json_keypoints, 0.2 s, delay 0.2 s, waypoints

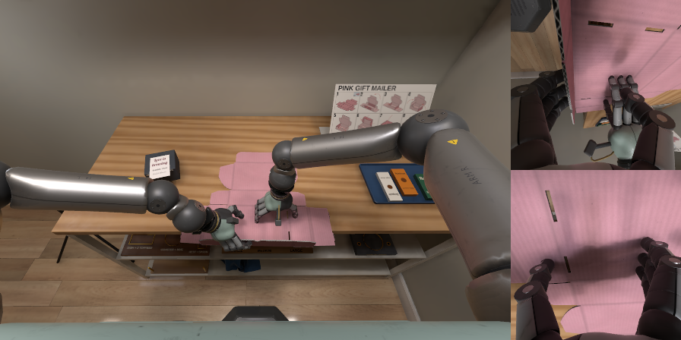R 484 -75 18, 0 0 -100, 1 100 0, 121, tips 0 -71 145, 23 68 147, 0 68 146, -23 68 147. L 406 46 69, 22 -47 -86, 97 8 21, 72, tips 0 45 145, 23 -44 147, 0 -45 146, -23 -45 147. Base. Camera 128 1 719, 63 0 -78, 0 -100 0
{"right": {"points": [483.8, -75.8, 138.4, 483.3, -145.5, 18.1, 485.3, -4.9, 18.7], "thumb": [0.0, -70.6, 144.9], "index": [23.0, 68.1, 146.6], "middle": [0.0, 67.8, 146.5], "ring": [-23.0, 68.0, 146.6]}, "left": {"points": [379.6, 102.0, 171.9, 451.2, 49.9, 78.9, 361.8, 42.2, 59.6], "thumb": [0.0, 44.8, 145.1], "index": [23.0, -43.8, 146.6], "middle": [0.0, -44.8, 146.5], "ring": [-23.0, -45.4, 146.8]}, "base": [0.0, 0.0, 0.000]}

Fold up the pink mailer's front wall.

{"right": {"points": [482.2, -75.3, 131.3, 481.9, -145.9, 12.0, 483.6, -7.2, 10.6], "thumb": [0.0, -67.6, 145.9], "index": [23.0, 67.0, 147.3], "middle": [0.0, 68.1, 146.7], "ring": [-23.0, 68.1, 146.7]}, "left": {"points": [434.4, 77.9, 175.9, 497.1, 42.2, 70.2, 409.1, 39.5, 56.4], "thumb": [0.0, 44.7, 145.2], "index": [23.0, -41.4, 146.5], "middle": [0.0, -42.5, 146.5], "ring": [-23.0, -37.2, 145.8]}, "base": [0.3, 0.6, 0.000]}
